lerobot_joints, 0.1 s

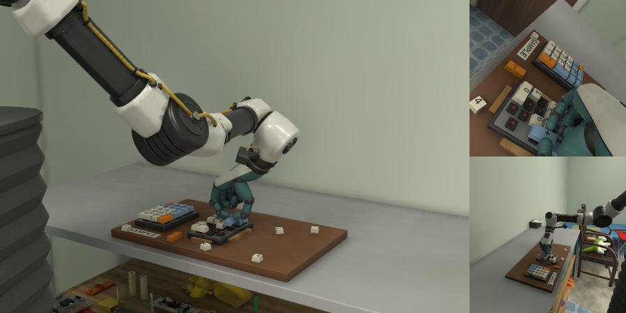R joints 22 31 66 65 -86 -83, 450 -379 54, -1 0 -100, 34 94 0, 4, tips 18 32 107, 18 59 108, 7 43 72, -10 40 64, -21 40 57. Torso joints 447. Base. Camera -772 -684 485, 95 23 -22, 23 -97 -1
{"j1.pos": 22.0, "j2.pos": 31.2, "j3.pos": 66.1, "j4.pos": 65.1, "j5.pos": -86.3, "j6.pos": -82.8, "grip.pos": 4, "thumb_x.pos": 17.6, "thumb_y.pos": 32.0, "thumb_z.pos": 106.5, "index_x.pos": 18.2, "index_y.pos": 58.5, "index_z.pos": 108.3, "middle_x.pos": 6.6, "middle_y.pos": 43.3, "middle_z.pos": 72.3, "ring_x.pos": -9.8, "ring_y.pos": 40.3, "ring_z.pos": 64.1, "little_x.pos": -21.2, "little_y.pos": 39.7, "little_z.pos": 57.4, "t1.pos": 446.9, "forward.pos": 0.0, "left.pos": 0.0, "turn_left.pos": 0.0}

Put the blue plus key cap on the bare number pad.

{"j1.pos": 21.1, "j2.pos": 31.4, "j3.pos": 67.2, "j4.pos": 65.5, "j5.pos": -85.9, "j6.pos": -82.0, "grip.pos": 3, "thumb_x.pos": 17.7, "thumb_y.pos": 31.9, "thumb_z.pos": 105.7, "index_x.pos": 18.4, "index_y.pos": 58.1, "index_z.pos": 107.2, "middle_x.pos": 6.6, "middle_y.pos": 43.2, "middle_z.pos": 72.8, "ring_x.pos": -9.9, "ring_y.pos": 40.3, "ring_z.pos": 64.6, "little_x.pos": -20.9, "little_y.pos": 39.8, "little_z.pos": 57.3, "t1.pos": 446.9, "forward.pos": 0.0, "left.pos": 0.0, "turn_left.pos": 0.0}
